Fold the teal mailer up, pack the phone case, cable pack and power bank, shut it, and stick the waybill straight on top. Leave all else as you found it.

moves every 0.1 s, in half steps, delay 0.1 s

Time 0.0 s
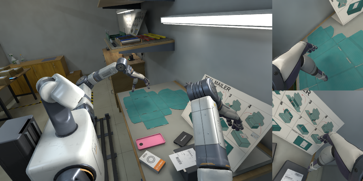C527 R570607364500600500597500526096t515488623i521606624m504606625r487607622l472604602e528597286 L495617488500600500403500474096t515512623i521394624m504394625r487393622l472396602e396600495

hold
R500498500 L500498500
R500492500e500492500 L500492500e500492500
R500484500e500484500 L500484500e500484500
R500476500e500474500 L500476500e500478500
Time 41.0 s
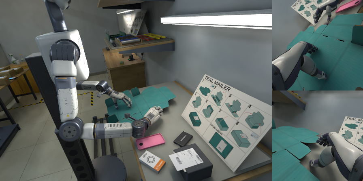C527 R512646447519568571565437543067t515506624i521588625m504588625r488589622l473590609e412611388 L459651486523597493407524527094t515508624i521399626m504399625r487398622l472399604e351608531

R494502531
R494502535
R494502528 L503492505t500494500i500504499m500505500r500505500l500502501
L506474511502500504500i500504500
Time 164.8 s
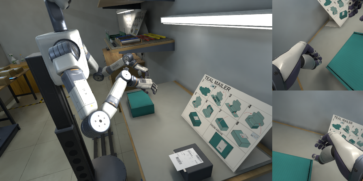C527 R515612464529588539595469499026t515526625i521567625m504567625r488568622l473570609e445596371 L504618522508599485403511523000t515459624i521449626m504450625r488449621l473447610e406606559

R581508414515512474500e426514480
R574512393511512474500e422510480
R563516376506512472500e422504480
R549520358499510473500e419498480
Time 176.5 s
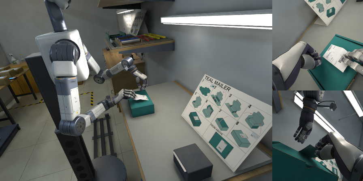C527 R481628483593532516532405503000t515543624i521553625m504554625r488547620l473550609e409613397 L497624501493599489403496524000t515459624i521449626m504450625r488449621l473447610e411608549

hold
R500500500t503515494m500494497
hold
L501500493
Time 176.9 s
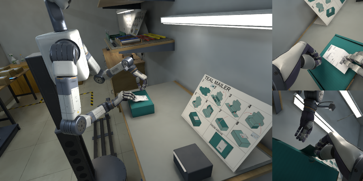C527 R480629483594531516531405502000t515543624i521553625m504554625r488547620l473550609e409613397 L497623501493599489403496524000t515459624i521449626m504450625r488449621l473447610e411608549

L505504470e514498493
L510506447e531490499
L513508434e544482506
L513512439e542480507
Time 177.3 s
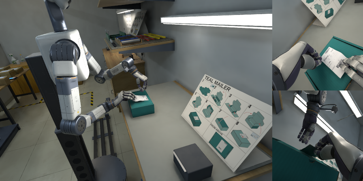C527 R480629483594531516531405502000t515543624i521553625m503554625r488547620l473550609e409613397 L498624493493599489403496524000t515459624i521449626m504450625r488449621l473447610e417607549

L509524452e530486505
L505532470
L500534487
L498530496
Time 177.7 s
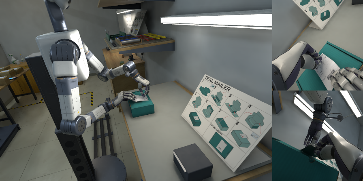C527 R480629483594531516531405502000t515543624i521553625m503554625r488547620l473550609e409613397 L500630485493599489403495524000t515459624i521449626m504450625r488449621l473447610e420605549

L500530500
L501526502
L498518501
Lt501495498i500503499
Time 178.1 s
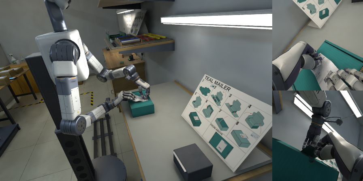C527 R480629483594531516531405502000t515543624i521553625m503554625r488547620l473550609e409613397 L500633484494599488403497524000t515459624i521450625m504452623r488450621l473447610e419606548

Lt502487495i499507497m500501500
Lt503480491i499511495m500503499
Rt501510496i500492497m501496498 Lt503479491i499511495
Rt500502499i500498499m500499499 L496516502
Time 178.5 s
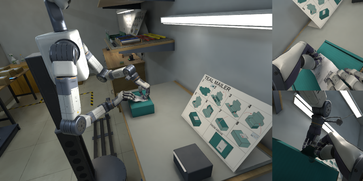C527 R480629483594531516531405502000t515543624i521553625m504554625r488547620l473550609e409613397 L500634484494599488403497524000t514457623i521450625m504453623r488450621l473447610e419606548

Rt500498500i500502500m500502500r500502500l500502500 Lt503481492
Rt500497500i500504500m499504500r500504500l500504500
Rt500493500i500507500m500507500r500510501l500509500
Rt500491500r500512501l498511500
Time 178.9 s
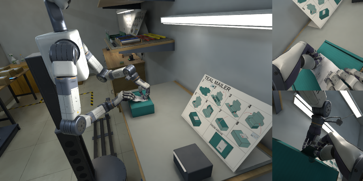C527 R480629483594531516531405502004t515539624i521557625m503558625r488552620l473555609e409613397 L500634484494599488403497524000t514457623i522450625m504453623r488450621l473447610e419606548

Rt500491500i500505500r499510501l499509500 Lt502487495i498508497m500501500
Rt500493501l500505500 Lt501496498i499503499m500499501
R504502500t500495501 Lt501500500i500501500m500498502
R508506502r500501500 Lt501499499
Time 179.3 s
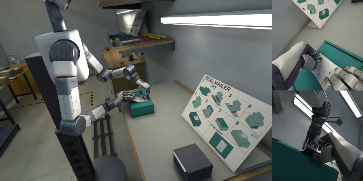C527 R480629483594531516531405502017t515529624i521562625m504562625r487561621l473564609e409613397 L500634484494599488403497524000t514459624i521450625m504453623r488450621l473447610e419606548

R505508502t500499500 Lt500498499i500500499
R487506498t500499501
R469506494
R455504492t500499500
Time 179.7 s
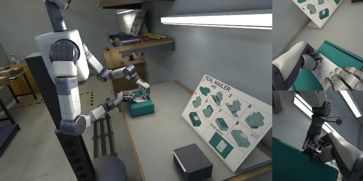C527 R479630483594531516531405502017t515530625i521562625m504562625r487562621l473564609e409613397 L500634484494599488403497524000t514460624i521450625m504454623r488451620l473447610e419606548

R445504491t499501499e478494484 Lt501492497i500503499m500498501
R438502490e478494484 Lt501483494i499507498m500499500
R438502490t499501499 Lt502479492i499509497m500501500
R442502490 Lt502479492
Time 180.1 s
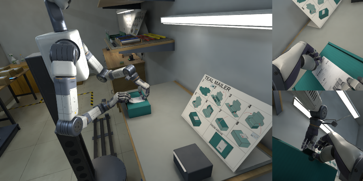C527 R470630481594531516531405502016t515530625i521562625m504562625r487562621l473564609e404612395 L500634484493599488403496524000t514459623i521452624m504454623r488450621l473447610e419606548

R452504491t499501499 Li499509496
R472502494t499500499 Li498509496
hold
hold
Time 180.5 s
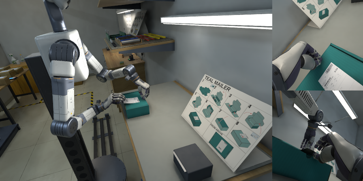C527 R463630479594531516531405502015t514532624i521562625m504562625r487562621l473564609e401611393 L500634484494599488403497524000t514458623i521452625m504454623r488449621l473447610e419606548

hold
hold
Rt500500501
R505502502
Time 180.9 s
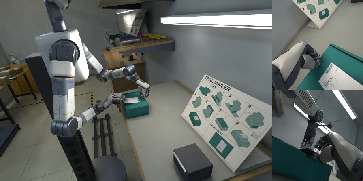C527 R463630479594531516531405502015t514532624i521562625m504562625r487562621l473564609e401611393 L500633484494599488403497524000t514458623i521451625m504454623r488449621l473447610e419606548

hold
Rt501500500
hold
hold
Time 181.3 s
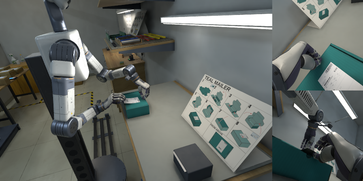C527 R463630480594531516531405502015t515532624i521562625m504562625r487562621l473564609e401611393 L500633484494599488403497524000t514458623i521451625m504454623r488449621l473447610e419606548

hold
Ri500497500m500496500r500496500l500495500 L494494514501502502500
L485476526501504502500
Ri500497500m500496500r500495500l500494500 L468474537500508500500
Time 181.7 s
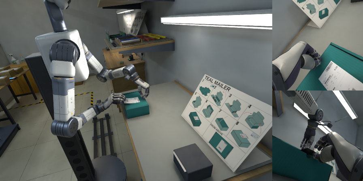C527 R464631480594531516531405502012t515532624i521560625m504559625r487559621l473560609e401611393 L498631487493599489403496526000t514456623i521450625m504452624r488449621l473447610e418606551

Ri500496500m500496500r500495500l500494500 L449484545501514497500
Rm500496500r500495500l500494500 L439494551501516497500
Ri500496500m500495500r500495500 L441494552501516497500
Ri500496500m500495500 L443496551499516498500
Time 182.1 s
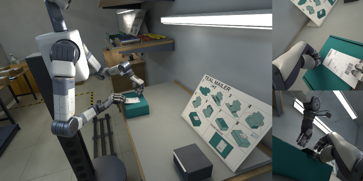C527 R463630480594531516531405502008t515531624i521555625m504554625r487553622l473553609e401611393 L487629497494599490407498536000t514456623i521450625m504452624r488449621l473447610e408604563

Ri500496500r500498500 L445500550500516500500
Rt500502500i500498500m501500500r500497500l500498500 L457510539500512500500t502489496i499507497m500501499
Rt500507498i500499499m501500499r500497500l500497500 L470522525500508500500t501499499i500502499m500498500
Rt501514496i499496498m500498499 L485528510t501500500i500501500m500498501
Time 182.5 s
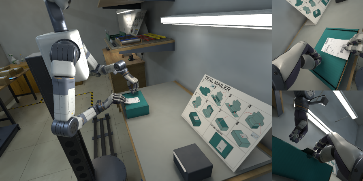C527 R463630480594531516531405502003t515534624i521552625m504551625r487549622l473551610e401611393 L478631505494599491410499544000t514457623i521449625m504451624r488449621l473447610e398600573

R503498501t502520493i499493496m500496498 L497528504
R510488502499498503500i499493497m500495498 L502518499t500499499i500502499
R517476502497498506500t502516494i500492497m501493497r500499500l500499500
R521472505496498509500
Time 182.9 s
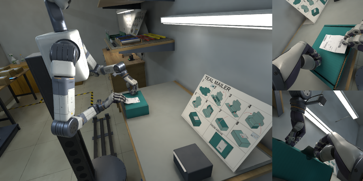C527 R464629480593532517532405503000t515540623i520551624m504552625r487549622l473550609e401611393 L477634505494599491410499544000t514459623i522449626m504452624r488449621l473447610e397601573

R525470505498498508500i499491496m501492496r500499500
R525472505498496508500i499491496r500499500
R522470504497496511500
R522470504495496512500e506496490
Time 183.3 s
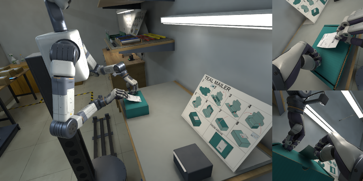C527 R470622481590540518540408507000t516540623i521551624m505550625r487547622l473549609e401610390 L477634505494599491410499544000t514459623i522449625m504452624r488449621l473447610e397601573

R522470504496496509500
R521470505 Lt500497500m500499501
R519470506499498503500
R518468504
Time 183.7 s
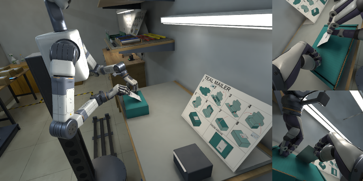C527 R474616482587545519544411509000t516540623i522551624m505550625r487547622l473549609e402610389 L477634505494599491410499544000t514459624i522449625m504452624r488449621l473447610e397600573

R519468501
R517468498 Li499502500
R514470497
R508482498
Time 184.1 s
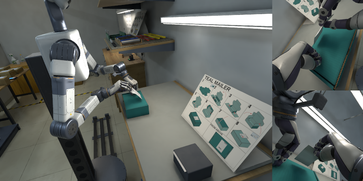C527 R477610482587545519544411510000t516540623i522551624m505550625r487547622l473549609e402610389 L477634505494599491410499544000t514459624i521449626m504452624r488449621l473447610e397600573

Li500502499
hold
hold
hold
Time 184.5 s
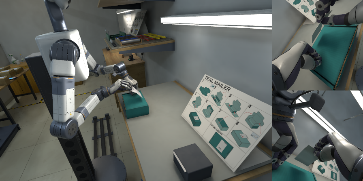C527 R478608482587545519544411510000t516540623i522551624m505550625r487547622l473549609e402610389 L477634505494599491410499544000t514459624i521449626m504452624r488449621l473447610e397600573

hold
R500500500
hold
hold
R499516503496500500500 L498500501
